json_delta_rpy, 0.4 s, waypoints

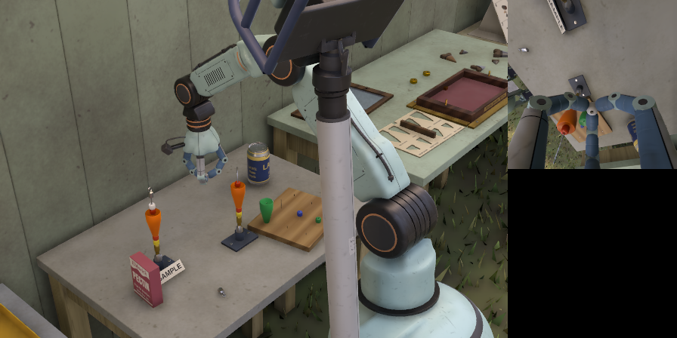R 540 38 185, -4 -3 -100, 72 -70 -1, 11, tips 0 -14 132, 12 7 132, -12 7 132. Base. Camera -665 917 1119, 65 -56 -52, -66 -75 -2

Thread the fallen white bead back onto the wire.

{"arm": {"position": {"x": -19.0, "y": -16.3, "z": 57.3}, "rotation": {"roll": 0.5, "pitch": -1.0, "yaw": -17.1}, "grip": 0.00, "thumb": {"thumb_x": 0.0, "thumb_y": 2.2, "thumb_z": -1.6}, "index": {"index_x": -2.9, "index_y": -1.5, "index_z": -1.9}, "middle": {"middle_x": 3.5, "middle_y": -1.6, "middle_z": -2.4}}, "base": {"forward": -0.1, "left": 0.0, "turn_left": 0.0}}
